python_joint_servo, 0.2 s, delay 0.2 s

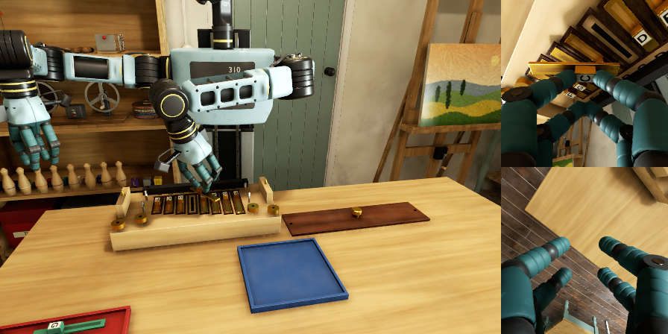R joints 111 72 -99 98 98 -99 -25, 461 -383 192, 0 0 -100, 62 78 0, 27, tips 19 -22 131, 19 22 131, -19 22 131, -19 -22 131. L joints 95 -6 -98 61 -72 105 -66, 428 -33 120, -28 25 -93, -68 -73 0, 14, tips 18 16 130, 19 -15 131, -19 -5 130, -19 6 130. Torso joints 636. Base. Camera 1083 46 442, -92 4 -40, 4 100 1
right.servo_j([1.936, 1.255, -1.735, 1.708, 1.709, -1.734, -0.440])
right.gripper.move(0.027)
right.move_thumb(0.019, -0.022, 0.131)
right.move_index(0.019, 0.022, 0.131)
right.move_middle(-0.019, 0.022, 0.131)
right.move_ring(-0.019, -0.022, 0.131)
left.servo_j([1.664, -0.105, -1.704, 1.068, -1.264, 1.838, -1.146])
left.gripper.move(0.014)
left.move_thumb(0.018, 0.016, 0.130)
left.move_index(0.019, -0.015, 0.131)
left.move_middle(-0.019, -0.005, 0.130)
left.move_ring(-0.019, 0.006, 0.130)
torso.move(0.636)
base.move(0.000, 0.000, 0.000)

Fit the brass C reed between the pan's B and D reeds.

right.servo_j([1.936, 1.254, -1.735, 1.708, 1.709, -1.733, -0.439])
right.move_ring(-0.019, -0.022, 0.132)
left.servo_j([1.673, -0.194, -1.741, 1.214, -1.408, 1.805, -1.576])
left.gripper.move(0.000)
left.move_thumb(0.018, 0.005, 0.127)
left.move_index(0.020, 0.004, 0.123)
left.move_middle(-0.019, 0.012, 0.121)
left.move_ring(-0.019, -0.011, 0.121)
